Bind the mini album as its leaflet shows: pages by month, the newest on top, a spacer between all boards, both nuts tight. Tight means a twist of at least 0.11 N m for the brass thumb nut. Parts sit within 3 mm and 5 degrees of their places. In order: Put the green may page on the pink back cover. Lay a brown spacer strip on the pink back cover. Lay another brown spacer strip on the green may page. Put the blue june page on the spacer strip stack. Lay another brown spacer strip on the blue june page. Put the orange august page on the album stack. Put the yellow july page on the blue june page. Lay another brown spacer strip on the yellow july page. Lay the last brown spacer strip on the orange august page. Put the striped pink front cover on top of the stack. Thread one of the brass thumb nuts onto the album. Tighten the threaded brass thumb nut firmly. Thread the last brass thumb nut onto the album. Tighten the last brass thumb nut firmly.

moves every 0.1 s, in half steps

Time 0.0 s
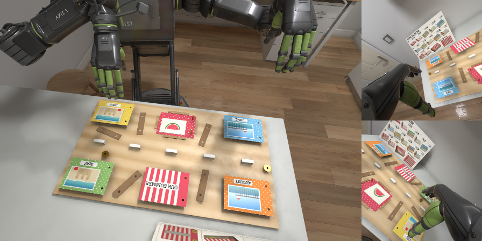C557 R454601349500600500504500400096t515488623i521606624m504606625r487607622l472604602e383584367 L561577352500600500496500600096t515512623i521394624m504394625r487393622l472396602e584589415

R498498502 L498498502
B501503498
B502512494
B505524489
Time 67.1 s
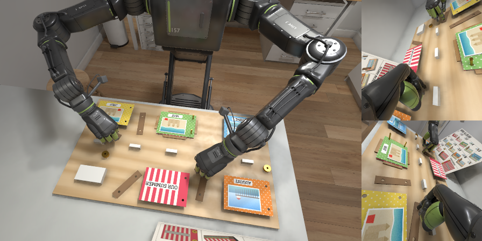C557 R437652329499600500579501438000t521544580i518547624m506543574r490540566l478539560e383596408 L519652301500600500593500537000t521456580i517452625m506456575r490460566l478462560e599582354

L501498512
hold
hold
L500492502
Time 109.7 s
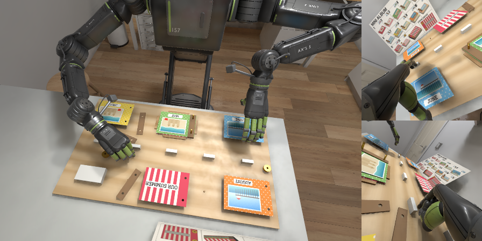C557 R456654311532591475572459444000t521544580i517549625m506543574r490540566l478539560e393616403 L558642339501600502512498599096t515536606i521371607m504370608r487369604l469376584e632575388

R504480481
R509474467i500499500
R513478452i500502501
R516486440
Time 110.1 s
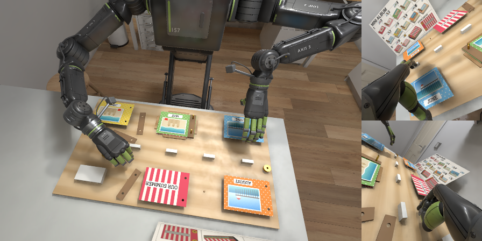C557 R457650304532592476572460444000t521544580i518545624m506543574r490540566l478539560e397615397 L558642339501600502512498599096t515536606i521371607m504370608r487369604l469376584e632575388

R516496444i500502501
R513502454i499502501
R507508471
R503512488
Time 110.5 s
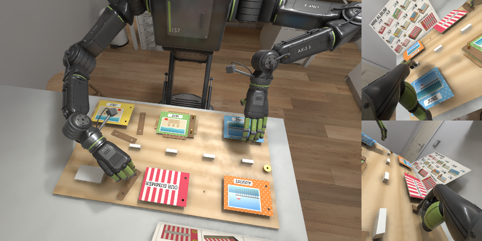C557 R460651293532592476572460444000t521544580i517548624m506543574r490540566l478539560e405616388 L558642339501600502512498599096t515536606i521371607m504370608r487369604l469376584e633575388

R500512498
R498510500i500499500
R500506502
R500508504
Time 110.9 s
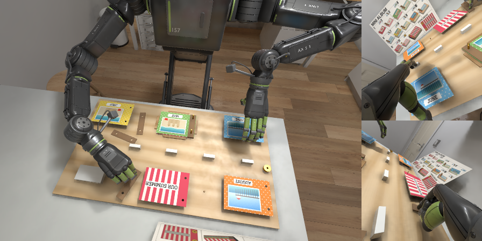C557 R460652292532591475572459444000t521544580i517548624m506543574r490540566l478539560e406616388 L558641339501600502512498599096t515536606i521371607m504370608r487369604l469376584e633575388

R501508506
R503510508i500501500
R507510511
R512510519
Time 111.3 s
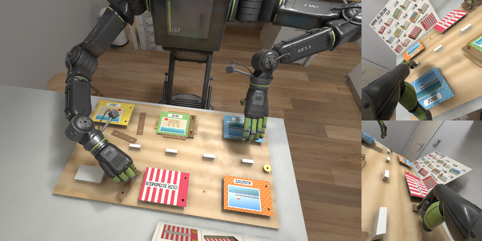C557 R461652293532591475572459444000t521544580i517547624m506543574r490540566l478539560e406617388 L558642339501600502512498599096t515536606i521371607m504370608r487369604l469376584e632575388

R515510525e487498511
R513510531i500501500
R509508533
R506506536
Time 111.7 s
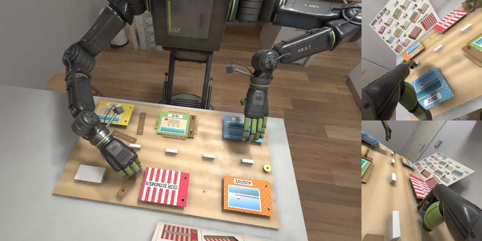C557 R464653298532591475572459444000t521544580i517547624m506543574r490540566l478539560e402616391 L558642339501600502512498599096t515536606i521371607m504370608r487369604l469376584e633575388

R500504536
R494502535i500501500
R488500535
R479500534i500502501
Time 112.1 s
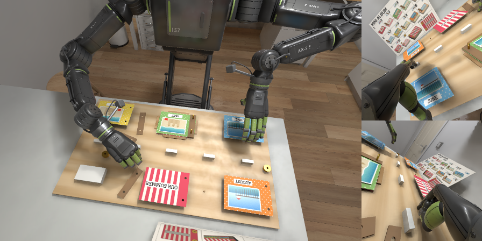C557 R463654306532591475572460444000t521544580i518546624m506543574r490540566l478539560e398616397 L558642339501600502512498599096t515536606i521371607m504370608r487369604l469376584e633575388

R475502527
R472500523i499503501
R474500517
R475500513
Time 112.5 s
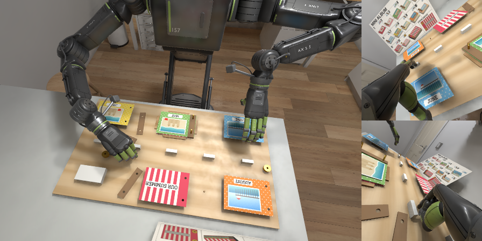C557 R457654310532591475572460444000t521544580i517550625m506543574r490540566l478539560e394616402 L558642339501600502512498599096t515536606i521371607m504370608r487369604l469376584e633575388

R483500508
R492500505i500498499
Ri500497499
Ri500497499
Ri500499500
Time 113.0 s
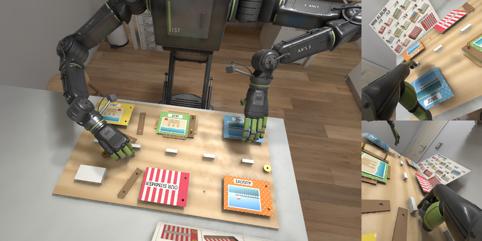C557 R455654311532591475572460444000t521544580i517551625m506543574r490540566l478539560e393616404 L558642339501600502512498599096t515536606i521371607m504370608r487369604l469376584e632575388

R498494502i500497499
R498488502i500496499
R500480496500504500500i501496498
R499474488500508502500i500499500
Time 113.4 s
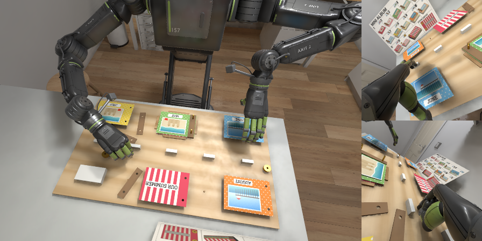C557 R455651310531592475571460442000t521544580i518546624m506543574r490540566l478539560e392615403 L558642339501600502512498599096t515536606i521371607m504370608r487369604l469376584e632575388

R497476474500512504500
R496484460502518504500i500502501e507478471
R495492450504522504500
R492494446504526504500
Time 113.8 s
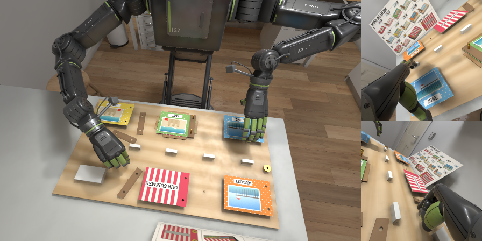C557 R454649301525593474563464431000t521544580i518547624m506543574r490540566l478539560e394611398 L558642339501600502512498599096t515536606i521371607m504370608r487369604l469376584e632575388

R492496446505526506500
R492496445503526506500
R492498445502526504500
R492498445504524504500
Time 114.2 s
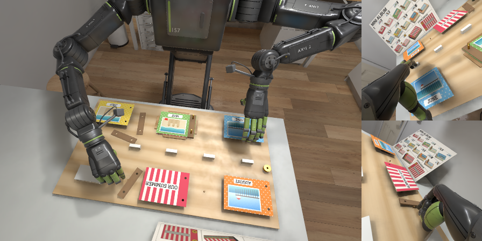C557 R451649288517595473549468419000t521544580i518548625m506543574r490540566l478539560e399609390 L558642339501600502512498599096t515536606i521371607m504370608r487369604l469376584e633575388

R492498446504524504500
R492496446504526504500
R493500452504522504500
R494500458504518504500
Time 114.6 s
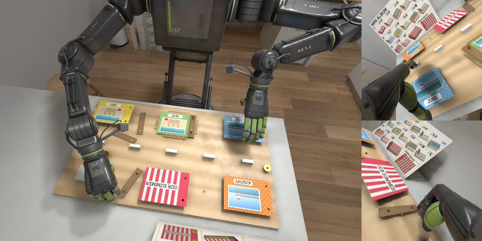C557 R450649277510596475535473410000t521544580i518548625m506543574r490540566l478539560e408607381 L558642339501600502512498599096t515536606i521371607m504370608r487369604l469376584e633575388

R495504468502516502500
R496506478500512502500
R497506488500508502500
hold
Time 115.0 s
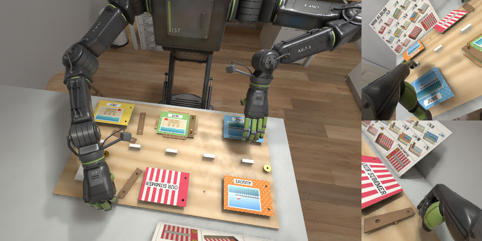C557 R449650272507597475528474408000t521544580i518548625m506543574r490540566l478539560e413607377 L558642339501600502512498599096t515536606i521371607m504370608r487369604l469376584e633575388

hold
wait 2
R498498502
R496498502
hold
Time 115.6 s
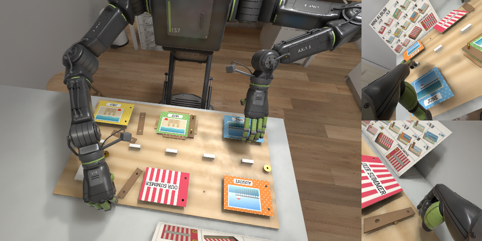C557 R449650272507597475528474408000t521544580i518548625m506543574r490540566l478539560e413607377 L558642339501600502512498599096t515536606i521371607m504370608r487369604l469376584e633575388

hold
R500506502
R500512504
R503510506502498498500
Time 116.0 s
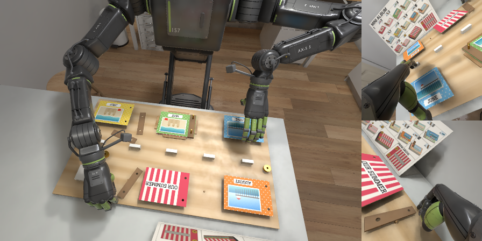C557 R449652272507597475528474408000t521544580i518548625m506543574r490540566l478539560e413607378 L558642339501600502512498599096t515536606i521371607m504370608r487369604l469376584e633575388

R503506506
R505502510500500500500e494496503
R507500513
R510498517
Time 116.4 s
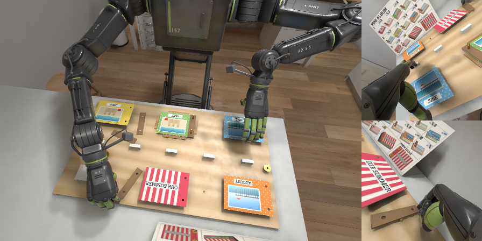C557 R450653274508597476528474408000t521544580i518548625m506543574r490540566l478539560e412607378 L558642339501600502512498599096t515536606i521371607m504370608r487369604l469376584e633575388

R512498519
R514498519
R516498518
R518498520
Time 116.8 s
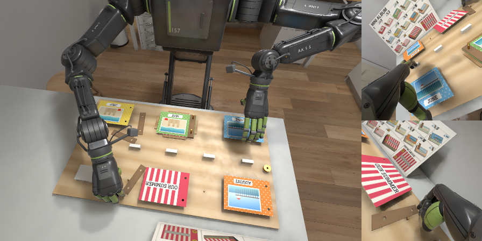C557 R453653277508597476528475408000t521544580i518548625m506543574r490540566l478539560e410608380 L558642339501600502512498599096t515536606i521371607m504370608r487369604l469376584e633575388

R518498522
R518498522
R518498522
R516498520
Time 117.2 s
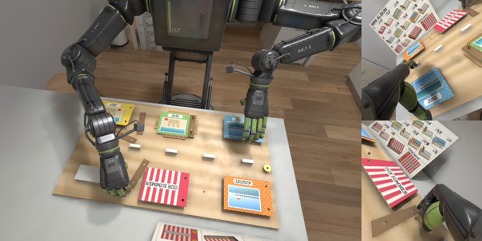C557 R458653282508597476528474408000t521544580i518548625m506543574r490540566l478539560e409610382 L558642339501600502512498599096t515536606i521371607m504370608r487369604l469376584e633575388

R512498517
R509498513i499500500
R507498509
R503498508
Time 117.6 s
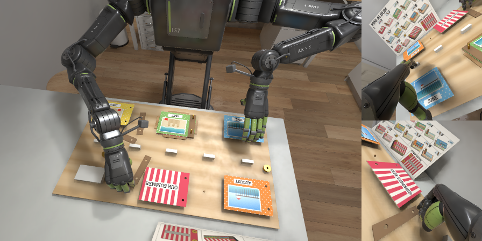C557 R460653284508597476528475408000t521544580i517548625m506543574r490540566l478539560e408610383 L558642339501600502512498599096t515536606i521371607m504370608r487369604l469376584e633575388

hold
hold
hold
R501498506
R503498512
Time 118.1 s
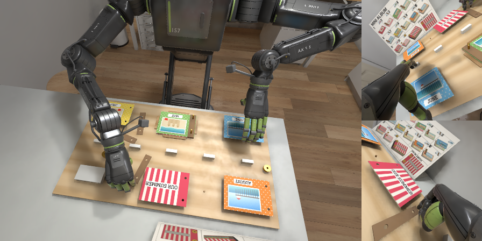C557 R460653285508597476528475408000t521544580i517548625m506543574r490540566l478539560e408611383 L558642339501600502512498599096t515536606i521371607m504370608r487369604l469376584e633575388

R506498519
R508498523
R509498525
R509498527
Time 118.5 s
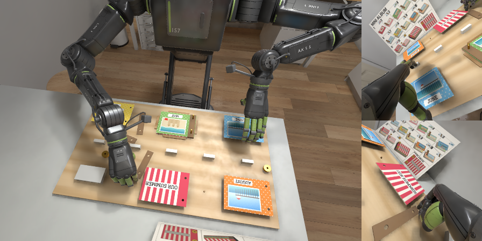C557 R462653290508597476528475408000t521544580i517548625m506543574r490540566l478539560e406612385 L558642339501600502512498599096t515536606i521371607m504370608r487369604l469376584e633575388

R509498525
R506498519
R503498514
R503498510
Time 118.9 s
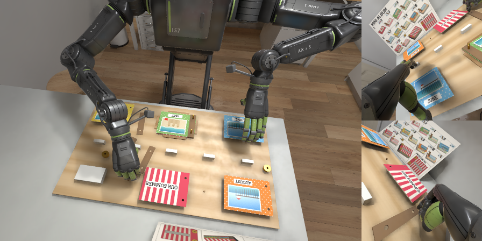C557 R464653294508597476528475408000t521544580i517548625m506543574r490540566l478539560e404613387 L558642339501600502512498599096t515536606i521371607m504370608r487369604l469376584e633575388

hold
hold
hold
R498494500
R498488498
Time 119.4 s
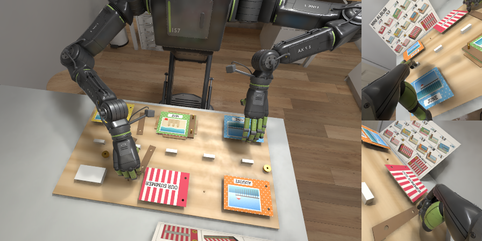C557 R464653294508597476528475408000t521544580i517548625m506543574r490540566l478539560e404613387 L558642339501600502512498599096t515536606i521371607m504370608r487369604l469376584e633575388

R496478496e496484496
R494470499e493478495
R496458500
R497450506500502500500
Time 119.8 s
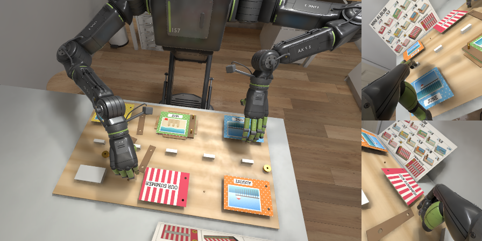C557 R463647293508597476528475408000t521544580i517548625m506543574r490540566l478539560e403609386 L558642339501600502512498599096t515536606i521371607m504370608r487369604l469376584e633575388

R488446523504514502500
R478452544510528503500
R471468565514536503500
R462484578516544502500
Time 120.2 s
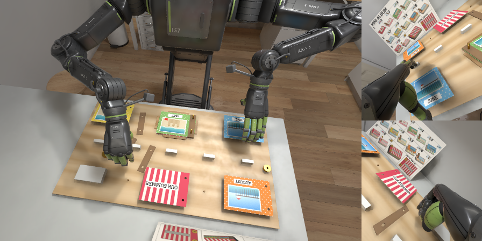C557 R459637302503598481511481403000t521544580i517548625m506543574r490540566l478539560e400605388 L558642339501600502512498599096t515536606i521371607m504370608r487369604l469376584e633575388

R460496579516544500500
R461498574516542498500
R465500568516538498500e484492516
R470504561514534499500e489492511
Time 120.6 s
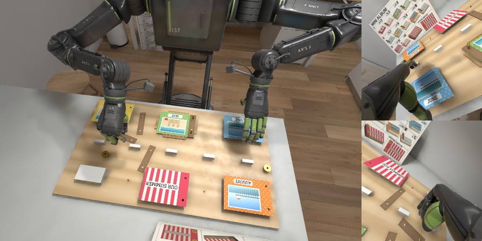C557 R451637319499600492480492402000t521544580i517548625m506543574r490540566l478539560e395605393 L558642339501600502512498599096t515536606i521371607m504370608r487369604l469376584e633575388

R475510551512530499500
R480514540510524499500
R487518528508516499500
R494522517504510500500
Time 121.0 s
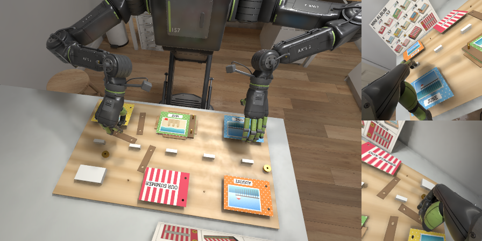C557 R446640328500600499462499407000t521544580i517548625m506543574r490540566l478539560e394605395 L558642339501600502512498599096t515536606i521371607m504370608r487369604l469376584e632575388

R497514508502504500500
hold
hold
hold
Rt500500502i500503501
